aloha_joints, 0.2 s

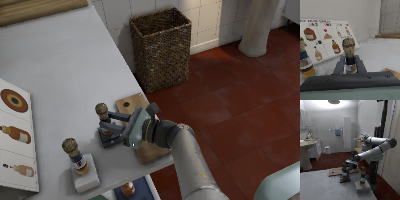R joints -103 83 -64 120 19 -69 -118, 455 482 86, 66 75 1, 75 -66 0, 30. Torso joints 505. Camera -20 505 636, 65 -22 -73, -39 -92 -6
[-1.790, 1.447, -1.116, 2.097, 0.325, -1.200, -2.063, 0.27, 0.505]

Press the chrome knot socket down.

[-1.794, 1.433, -1.123, 2.106, 0.294, -1.191, -2.057, 0.26, 0.504]
